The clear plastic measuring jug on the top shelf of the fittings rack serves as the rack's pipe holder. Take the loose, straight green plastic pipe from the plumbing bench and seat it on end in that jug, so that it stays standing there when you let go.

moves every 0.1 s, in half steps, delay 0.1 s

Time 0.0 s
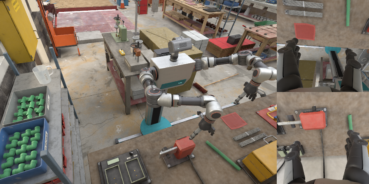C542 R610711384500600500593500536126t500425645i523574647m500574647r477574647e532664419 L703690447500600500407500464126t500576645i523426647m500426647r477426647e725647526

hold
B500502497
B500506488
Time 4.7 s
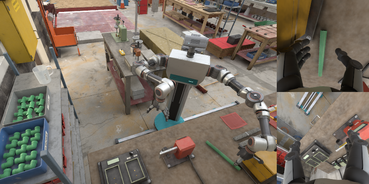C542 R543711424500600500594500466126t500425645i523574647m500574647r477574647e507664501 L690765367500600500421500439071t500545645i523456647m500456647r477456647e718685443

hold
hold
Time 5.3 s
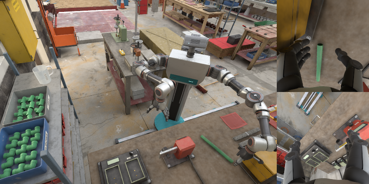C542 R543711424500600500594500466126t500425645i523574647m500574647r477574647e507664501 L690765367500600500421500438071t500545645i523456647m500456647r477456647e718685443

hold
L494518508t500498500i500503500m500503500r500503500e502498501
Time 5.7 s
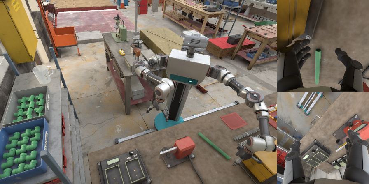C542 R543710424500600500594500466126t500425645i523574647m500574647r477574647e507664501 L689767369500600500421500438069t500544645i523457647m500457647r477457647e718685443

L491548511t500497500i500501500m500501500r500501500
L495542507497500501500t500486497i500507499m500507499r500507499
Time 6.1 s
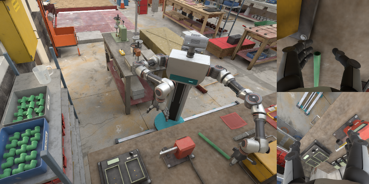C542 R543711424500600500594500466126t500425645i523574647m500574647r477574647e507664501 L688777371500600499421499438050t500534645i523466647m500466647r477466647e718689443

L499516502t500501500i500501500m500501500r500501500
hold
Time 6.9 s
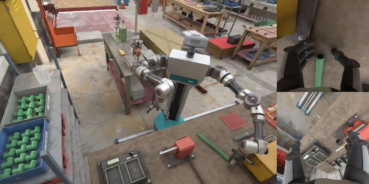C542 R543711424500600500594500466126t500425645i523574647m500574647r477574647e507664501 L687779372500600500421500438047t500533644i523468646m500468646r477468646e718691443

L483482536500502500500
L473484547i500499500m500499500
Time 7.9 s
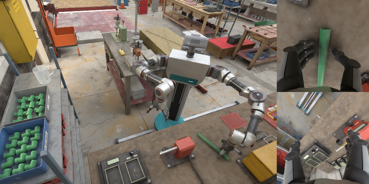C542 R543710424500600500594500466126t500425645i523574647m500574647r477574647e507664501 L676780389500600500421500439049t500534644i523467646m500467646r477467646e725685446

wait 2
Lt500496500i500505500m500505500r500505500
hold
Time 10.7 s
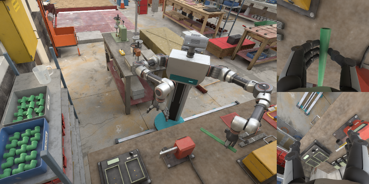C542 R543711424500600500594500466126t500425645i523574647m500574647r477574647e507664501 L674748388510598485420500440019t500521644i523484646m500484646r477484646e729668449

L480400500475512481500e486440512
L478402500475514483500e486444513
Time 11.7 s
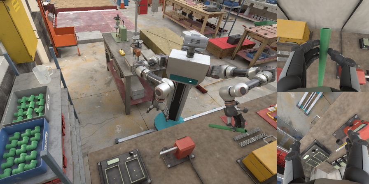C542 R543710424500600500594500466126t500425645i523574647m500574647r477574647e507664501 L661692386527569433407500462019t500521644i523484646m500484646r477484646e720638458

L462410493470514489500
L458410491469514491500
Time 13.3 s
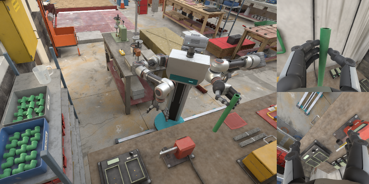C542 R543711424500600500594500466126t500425645i523574647m500574647r477574647e507664501 L619630377502500400400500498019t500521644i523484646m500484646r477484646e696619465

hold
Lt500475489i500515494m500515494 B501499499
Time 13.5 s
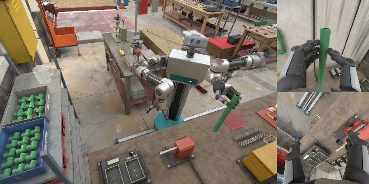C542 R544710424500600500594500466126t500425645i523574647m500574647r477574647e507664501 L620629377502500400400500498019t500521644i523484646m500484646r477484646e696619465

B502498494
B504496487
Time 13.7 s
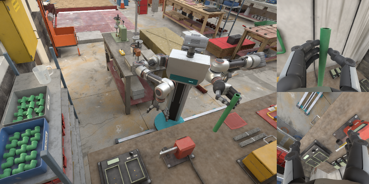C542 R543710424500600500594500465126t500425645i523574647m500574647r477574647e507664501 L620629377502500400400500498019t500521644i523484646m500484646r477484646e696619464

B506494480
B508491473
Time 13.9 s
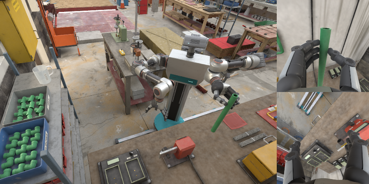C542 R540710425500600500593500464126t500425645i523574647m500574647r477574647e505664503 L616629376500500400400500500019t500521644i523484646m500484646r477484646e693619463

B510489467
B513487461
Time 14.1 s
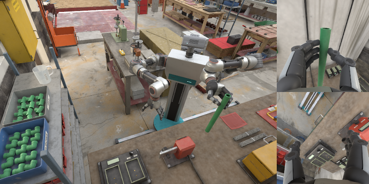C542 R532710428500600500592500460126t500425645i523574647m500574647r477574647e500664507 L605630376496500400400500504019t500521644i523484646m500484646r477484646e686619459

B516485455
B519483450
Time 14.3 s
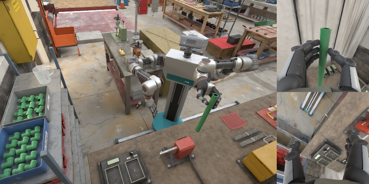C542 R516710433500600500588500453126t500425645i523574647m500574647r477574647e489664517 L586629376488500401401500512019t500521644i523484646m500484646r477484646e669619451

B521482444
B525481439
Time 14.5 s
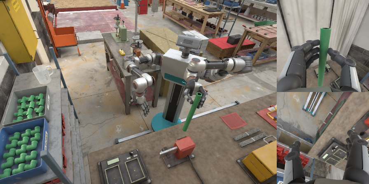C542 R505710438500600500585500448126t500425645i523574647m500574647r477574647e484664521 L570629377482500402402500518019t500521644i523484646m500484646r477484646e662619448

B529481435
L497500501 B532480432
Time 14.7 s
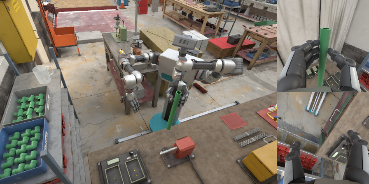C542 R482710449500600500578500438126t500425645i523574647m500574647r477574647e469664537 L540629381471500404404500529019t500521644i523484646m500484646r477484646e634619439

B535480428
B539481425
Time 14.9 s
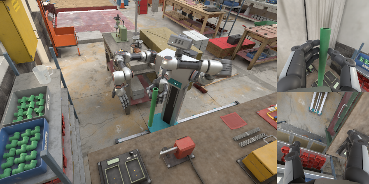C542 R467710457500600500573500432126t500425645i523574647m500574647r477574647e464664543 L520630384463500407407500537019t500521644i523484646m500484646r477484646e624619436

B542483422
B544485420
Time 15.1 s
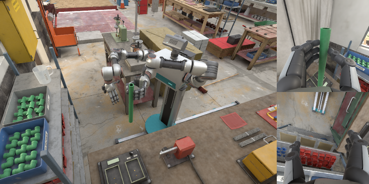C542 R443710474500600500562500422126t500425645i523574647m500574647r477574647e450664562 L483629394450500414414500550019t500521644i523484646m500484646r477484646e588619429

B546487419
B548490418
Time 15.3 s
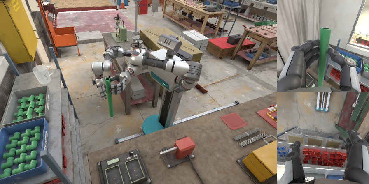C542 R424711489500600500552500415126t500425645i523574647m500574647r477574647e442664576 L454630405439500421421500561019t500521644i523484646m500484646r477484646e562619426

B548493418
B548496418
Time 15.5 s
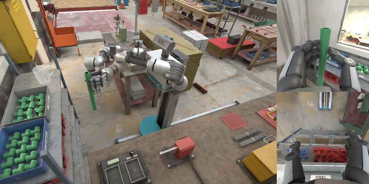C542 R407711506500600500540500409126t500425645i523574647m500574647r477574647e436664589 L426630418430500429429500570019t500521644i523484646m500484646r477484646e536619425

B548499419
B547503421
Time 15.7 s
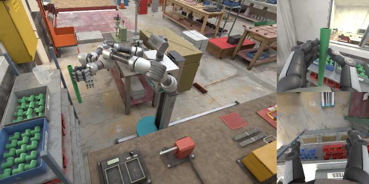C542 R396711519500600500531500405126t500425645i523574647m500574647r477574647e434664596 L407630430423500436436500577019t500521644i523484646m500484646r477484646e523619425

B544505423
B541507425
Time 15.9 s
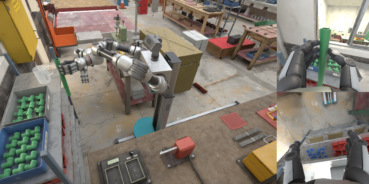C542 R385711536500600500519500402126t500425645i523574647m500574647r477574647e432664607 L384630447416500446446500584019t500521644i523484646m500484646r477484646e499619427

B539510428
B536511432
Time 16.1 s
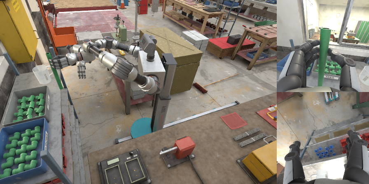C542 R375711556500600500505500400126t500425645i523574647m500574647r477574647e433664622 L361630468409500459459500591019t500521644i523484646m500484646r477484646e467619433

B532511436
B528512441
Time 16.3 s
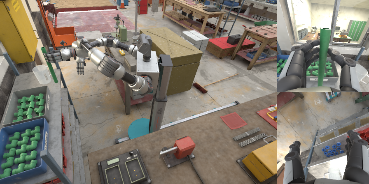C542 R371711567500600500497500400126t500425645i523574647m500574647r477574647e433664626 L351630480406500466466500594019t500521644i523484646m500484646r477484646e458619435

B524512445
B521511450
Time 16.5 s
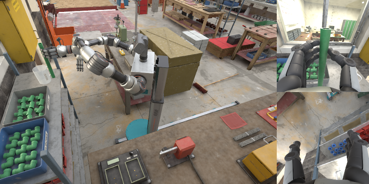C542 R369711580500600500487500401126t500425645i523574647m500574647r477574647e436664632 L340630495403500476476500597019t500521644i523484646m500484646r477484646e443619440

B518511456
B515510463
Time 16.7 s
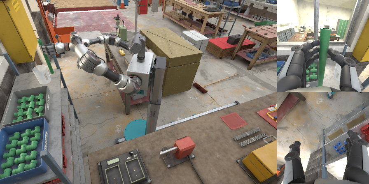C542 R368711591500600500480500402126t500425645i523574647m500574647r477574647e440664638 L333630508401500483483500599019t500521644i523484646m500484646r477484646e431619446

B512508469
B509506475
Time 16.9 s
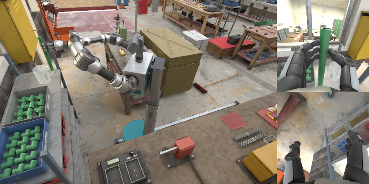C542 R369711598500600500474500404126t500425645i523574647m500574647r477574647e443664641 L328630518401500489489500599019t500521644i523484646m500484646r477484646e423619450

B506505481
B504503488
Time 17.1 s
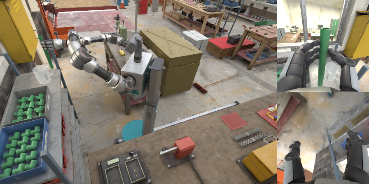C542 R369711604500600500470500405126t500425645i523574647m500574647r477574647e445664643 L325630525400500493493500600019t500521644i523484646m500484646r477484646e417619453

B502501494
hold
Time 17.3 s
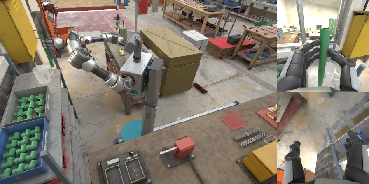C542 R370711606500600500468500405126t500425645i523574647m500574647r477574647e446664644 L325630529400500496496500600019t500521644i523484646m500484646r477484646e414619455

hold
hold
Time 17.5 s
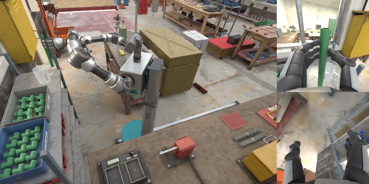C542 R370711607500600500467500405126t500425645i523574647m500574647r477574647e447664644 L325630530400500496496500600019t500521644i523484646m500484646r477484646e414619455

hold
hold
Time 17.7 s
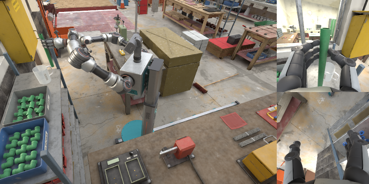C542 R370710607500600500468500405126t500425645i523574647m500574647r477574647e446664644 L325629529400500496496500600019t500521644i523484646m500484646r477484646e414619455

L476500510
L451502518
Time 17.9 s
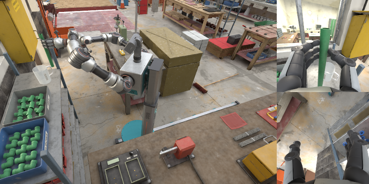C542 R370711607500600500468500405126t500425645i523574647m500574647r477574647e446664644 L325630529400500496496500600019t500521644i523484646m500484646r477484646e414619455

L430506527
L417508532
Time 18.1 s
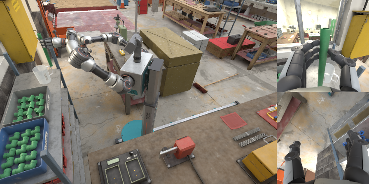C542 R370710606500600500468500405126t500425645i523574647m500574647r477574647e446664644 L320630531400500496496500600019t500521644i523484646m500484646r477484646e412621458

L414512535
L414518535
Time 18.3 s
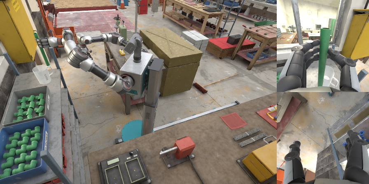C542 R370710607500600500468500405126t500425645i523574647m500574647r477574647e446664644 L310630535400500496496500600019t500521644i523484646m500484646r477484646e408624464

L416528534
L420538531
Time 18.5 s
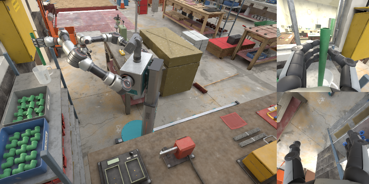C542 R370710607500600500468500405126t500425645i523574647m500574647r477574647e446664644 L298633540400500496496500600019t500521644i523484646m500484646r477484646e402632475

L427552528
L437566526t500476490m500516493
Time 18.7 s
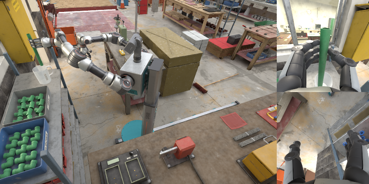C542 R370710607500600500468500405126t500425645i523574647m500574647r477574647e446664644 L289638543400500496496500600019t500521644i523484646m500484646r477484646e399638482

L455578518
L474588511e485540524
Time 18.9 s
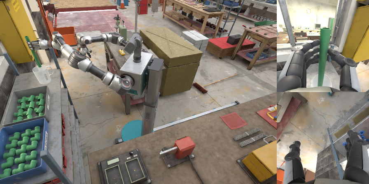C542 R370711607500600500468500405126t500425645i523574647m500574647r477574647e446664644 L283646546400500496496500600019t500521644i523485646m500485646r477484646e397644487

L490594504
L497594501
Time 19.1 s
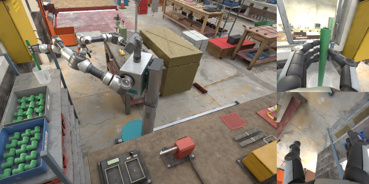C542 R370711607500600500468500405126t500425645i523574647m500574647r477574647e446664644 L281653546400500496496500600019t500521644i523485646m500485646r477485646e396646488

L501588498
L501580498
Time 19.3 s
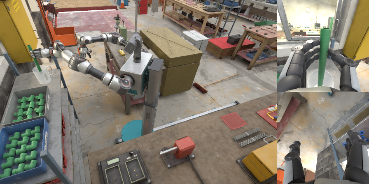C542 R370710607500600500468500405126t500425645i523574647m500574647r477574647e446664644 L281664547400500496496500600019t500521644i523485646m500485646r477485646e395650488

L500568500499500497500
L500554500
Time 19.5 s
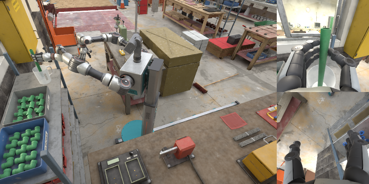C542 R370711607500600500468500405126t500425645i523574647m500574647r477574647e446664644 L281675546400500496496500600019t500521644i523485646m500485646r477485646e393655488

L502538501
L502526501
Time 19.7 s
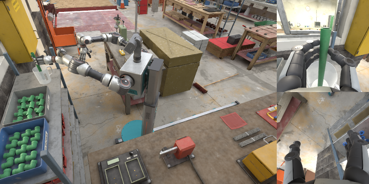C542 R370711607500600500468500405126t500425645i523574647m500574647r477574647e446664644 L281681546400501496496500600019t500521644i523485646m500485646r477485646e392657488

L500514500
hold
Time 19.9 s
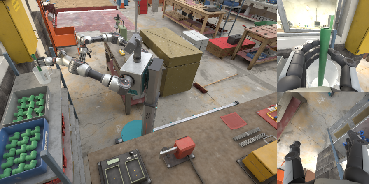C542 R370710607500600500468500405126t500425645i523574647m500574647r477574647e446664644 L281683546400501496496500600019t500521644i523485646m500485646r477485646e392658489

hold
hold
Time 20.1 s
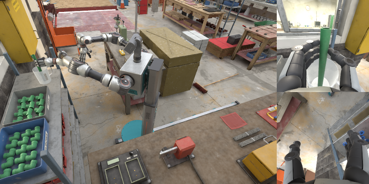C542 R370711607500600500468500405126t500425645i523574647m500574647r477574647e446664644 L281683546400501496496500600019t500521644i523485646m500485646r477485646e392658489

L500502500
L500506500
L500510500
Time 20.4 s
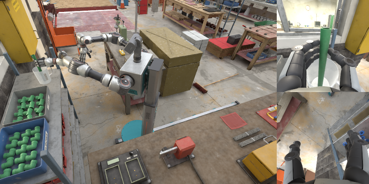C542 R370710607500600500468500405126t500425645i523574647m500574647r477574647e446664644 L281684546400501496496500600019t500521644i523485646m500485646r477485646e392658489

L500510500
L500510500
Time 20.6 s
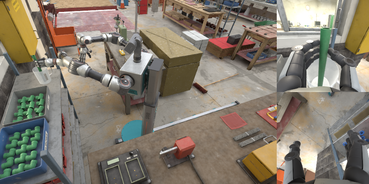C542 R370711607500600500468500405126t500425645i523574647m500574647r477574647e446664644 L281685546400501496496500600019t500521644i523485646m500485646r477485646e392658489

L500514500
L498500499500500500500
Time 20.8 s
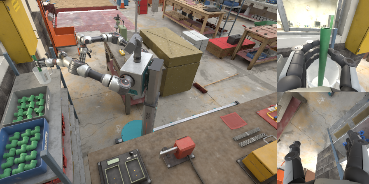C542 R370710607500600500468500405126t500425645i523574647m500574647r477574647e446664644 L281685546400500496496500600019t500521644i523485646m500485646r477485646e392659489

hold
hold
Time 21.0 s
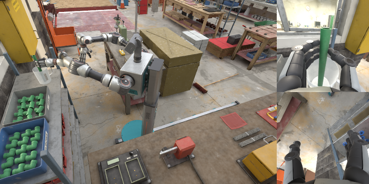C542 R370710607500600500468500405126t500425645i523574647m500574647r477574647e446664644 L281685546400500496496500600019t500521644i523485646m500485646r477485646e392659489

L500500500
L502500501
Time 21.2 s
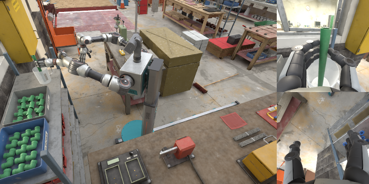C542 R370711607500600500468500405126t500425645i523574647m500574647r477574647e446664644 L280685546400500496496500600019t500521644i523485646m500485646r477485646e392659489

hold
Lt500487495i500508497m500508497r500507497
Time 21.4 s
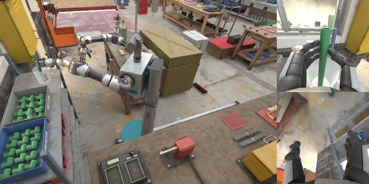C542 R370710607500600500468500405126t500425645i523574647m500574647r477574647e446664644 L281685546400500496496500600019t500521644i523485646m500485646r477485646e392659489

L502500501t500500499i500501500m500501500r500501500
Lt500501500i500499500m500499500r500499500
Lt500501500i500498500m500498500r500498500
